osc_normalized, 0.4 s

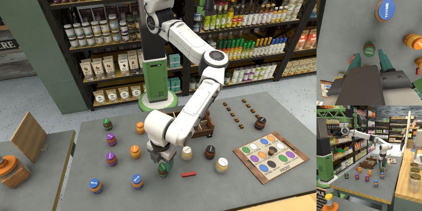R 867 -111 83, 0 0 -100, -71 -70 0, 54. Base. Camera 1214 -148 689, -75 9 -66, 17 98 -7

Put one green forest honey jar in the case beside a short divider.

[0.001, -0.002, -0.115, 0.000, 0.000, 0.000, 0.71, 0.000, 0.000, 0.000]
